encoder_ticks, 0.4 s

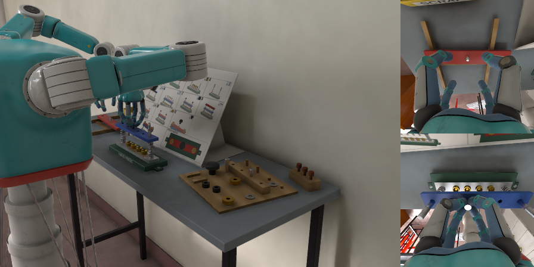R joints 94 22 -76 101 -88 86 54, 353 25 113, 0 0 -100, -72 -69 0, 9, tips 0 -10 123, 12 0 123, 0 13 123, -11 0 123. L joints 97 79 -107 108 -79 66 -8, 438 363 87, 0 0 -100, 63 -77 0, 70, tips 0 42 124, 42 0 123, 0 -42 123, -42 0 124. Torso joints 394. Base. Camera -266 -1102 506, 59 74 -32, 78 -62 -1
3121,2296,1181,3201,1048,3027,2664,9,0,-10,123,12,0,123,0,13,123,-11,0,123,3156,2951,835,3282,1154,2793,1957,70,0,42,124,42,0,123,0,-42,123,-42,0,124,394,0,0,2048

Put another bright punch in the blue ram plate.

3114,2293,1173,3198,1039,3021,2662,0,0,-3,119,2,1,118,0,2,118,-1,1,118,3156,2951,835,3282,1154,2793,1957,70,0,42,124,43,0,123,0,-42,123,-42,0,124,394,0,0,2048
